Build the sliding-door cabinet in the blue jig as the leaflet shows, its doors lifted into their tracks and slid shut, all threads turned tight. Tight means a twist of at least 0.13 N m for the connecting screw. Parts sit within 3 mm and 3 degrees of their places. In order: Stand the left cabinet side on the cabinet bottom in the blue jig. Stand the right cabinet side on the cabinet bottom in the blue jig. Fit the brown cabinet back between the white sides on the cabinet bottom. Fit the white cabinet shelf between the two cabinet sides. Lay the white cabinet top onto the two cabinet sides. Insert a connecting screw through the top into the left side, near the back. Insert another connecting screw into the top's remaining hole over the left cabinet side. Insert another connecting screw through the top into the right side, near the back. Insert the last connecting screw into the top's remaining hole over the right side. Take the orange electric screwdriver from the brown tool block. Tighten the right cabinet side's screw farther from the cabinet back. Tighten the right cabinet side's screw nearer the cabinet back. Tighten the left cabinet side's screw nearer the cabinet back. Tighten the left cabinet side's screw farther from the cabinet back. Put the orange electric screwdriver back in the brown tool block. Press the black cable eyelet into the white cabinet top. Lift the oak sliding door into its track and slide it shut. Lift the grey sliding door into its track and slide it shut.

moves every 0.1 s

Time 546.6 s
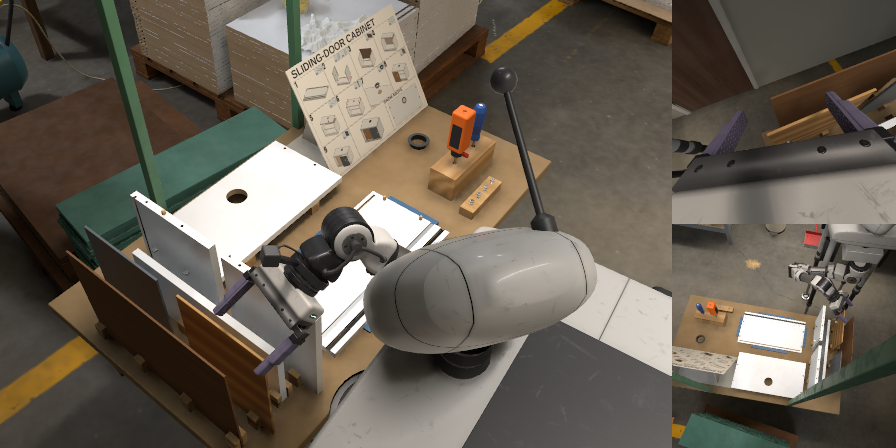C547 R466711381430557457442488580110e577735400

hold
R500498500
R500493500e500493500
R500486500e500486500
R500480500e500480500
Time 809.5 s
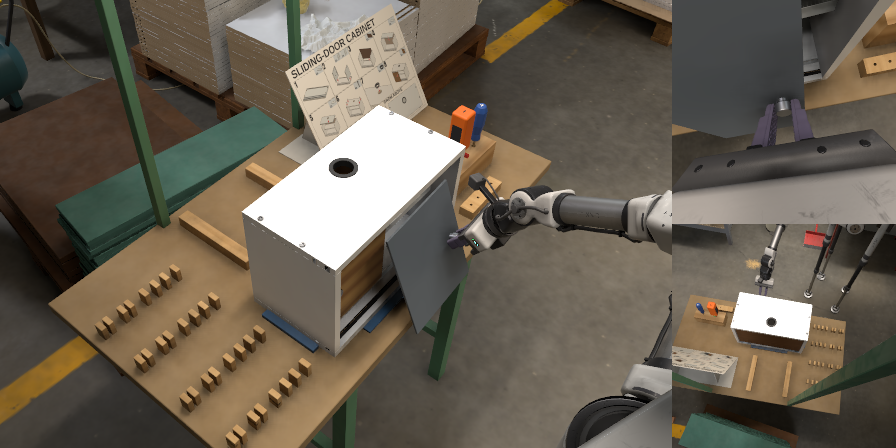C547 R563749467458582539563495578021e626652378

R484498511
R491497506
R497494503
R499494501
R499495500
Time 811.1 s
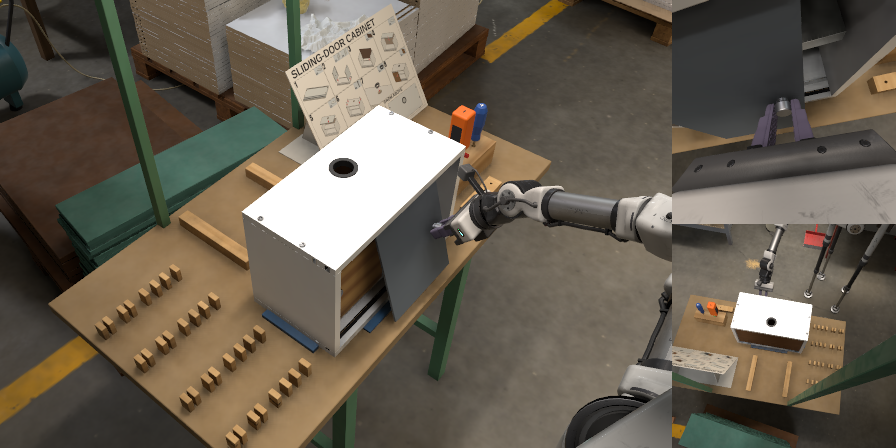C547 R555746471450577540563500577021e626658379

R492499506506500509500
R491499506506500509500
R491500507506500510500
R491501507506500509500
R493502505505501507500
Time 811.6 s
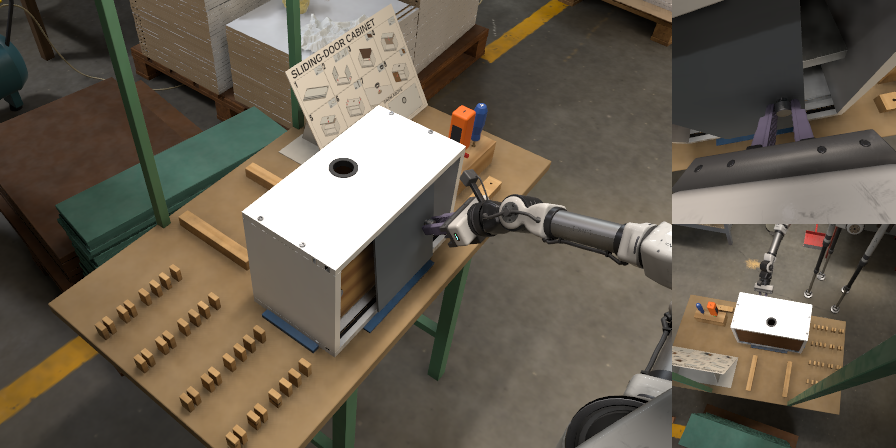C547 R550746475440563549563501577021e631671377

R495503503504501505500
R497503502502501504500
R498503501
R498502501501501501500
R497502501501501501500
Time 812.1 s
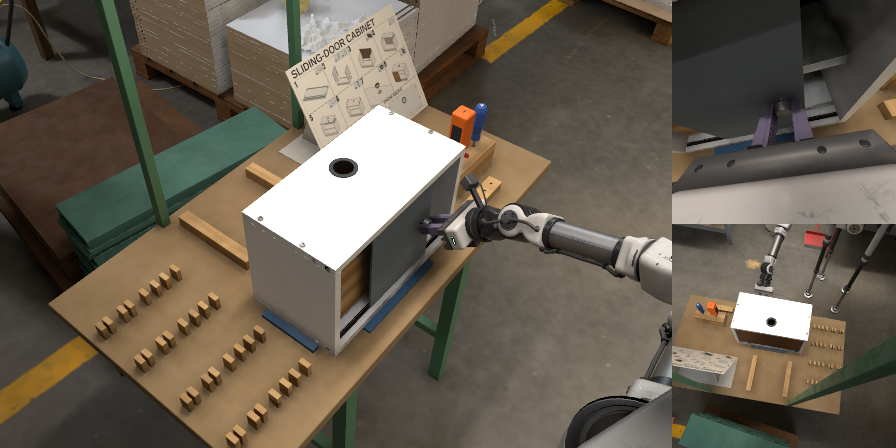C547 R549747476437558552564501577021e632677376

R496503502501501501500
R497503503
R499504501500500500500
R502501500500499499500
R503500499500500499500
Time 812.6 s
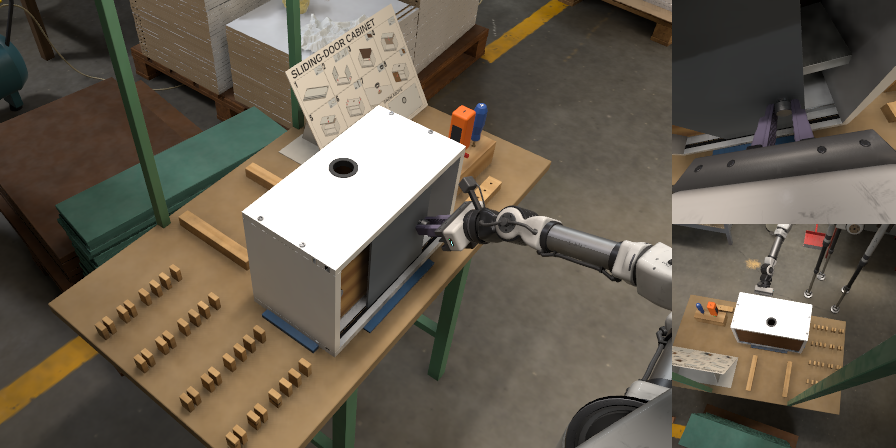C547 R548748477436557552564501577021e632680376

hold
hold
R507500509
R514500518500500500500
R519500524
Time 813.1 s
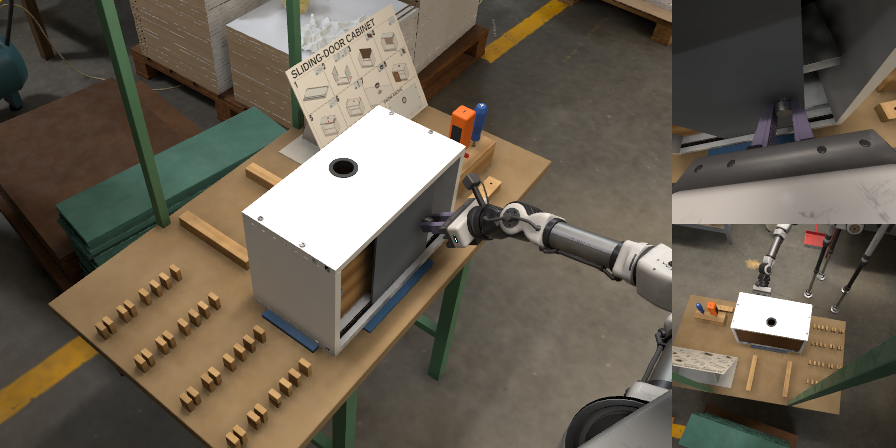C547 R551748480437557552564500577021e631682376

R519500524
R518500522500501501500
R515500518
R511500513
R507500508
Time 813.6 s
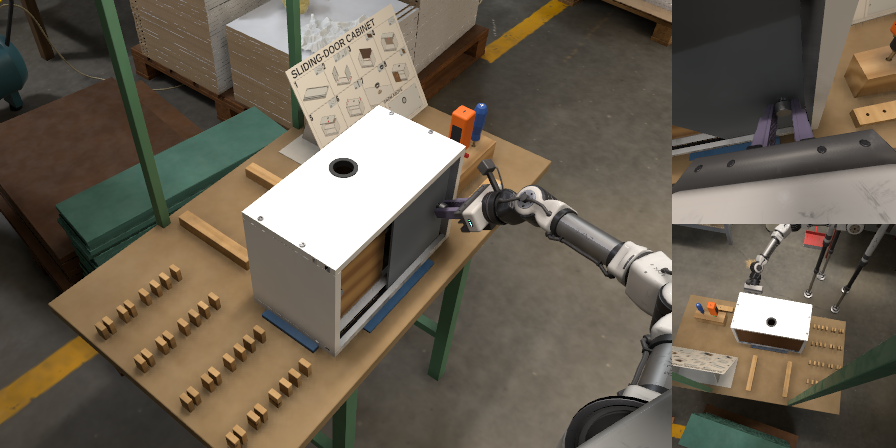C547 R559748490436557552564501577021e628690378

R505500506
R504500504
R503500503
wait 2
R501500502
R499500501500501500510
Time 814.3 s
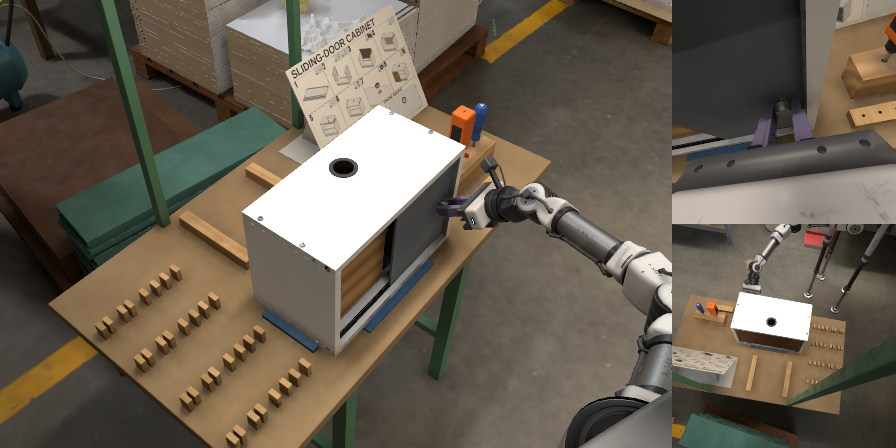C547 R560748491436557552564501577021e627691378

R498500501500501500506
hold
hold
R501499499
R507495495
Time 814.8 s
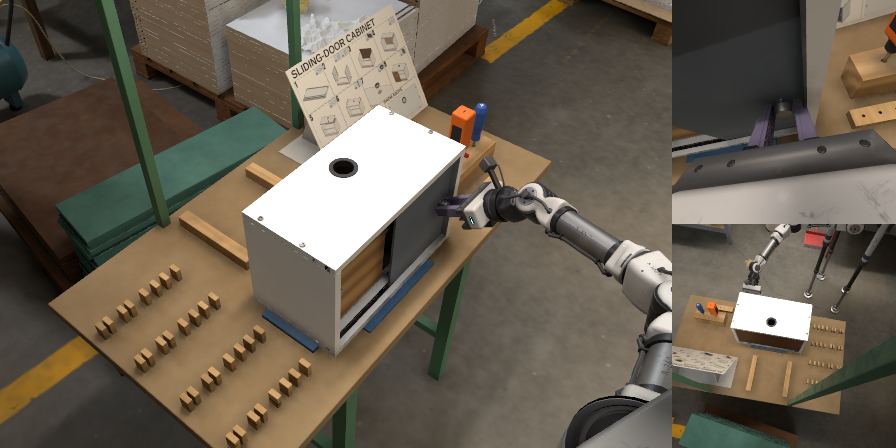C547 R560748491437557553564501577027e627690378

R513489490
R518484486
R521480483500500500512
R525475481
R526471479500499500526
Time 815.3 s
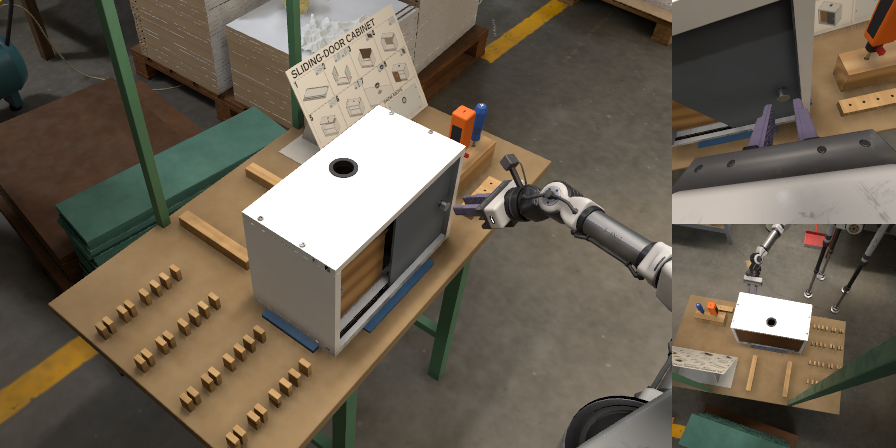C547 R569740484437557553565500576027e637684371

R526468479
R524469480500499500519
R519475485
R513481489
R507490494e505490494
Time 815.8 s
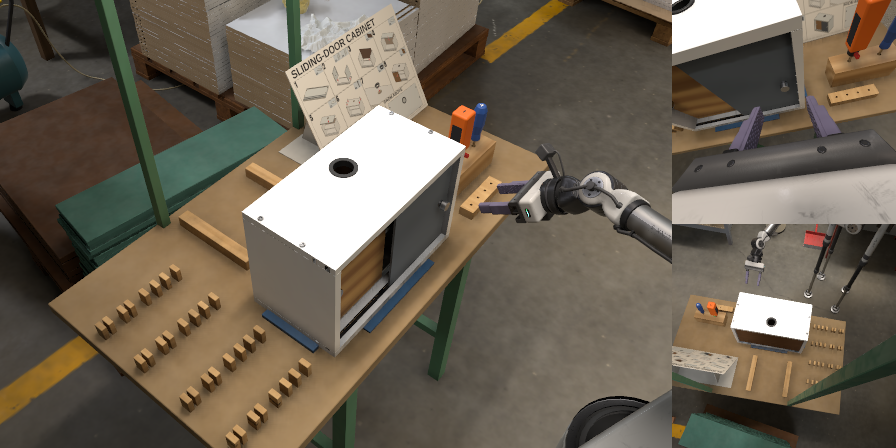C547 R580726475437557553564500577060e647675360

Re502493497
hold
hold
hold
hold
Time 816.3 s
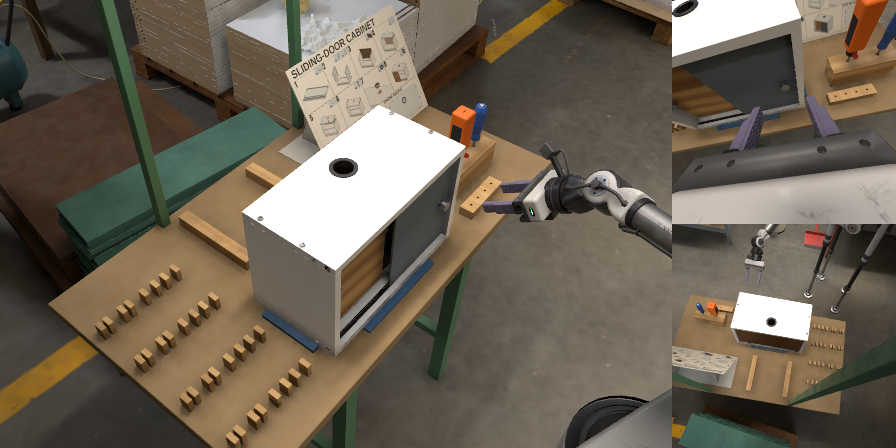C547 R580725474436557553564500577060e647673359

hold
hold
hold
hold
hold
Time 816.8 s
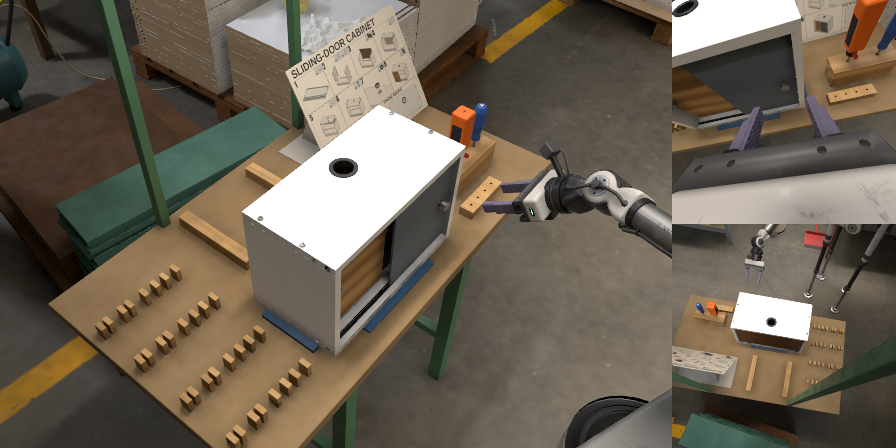C547 R580725474436557553564500577060e647673360

done
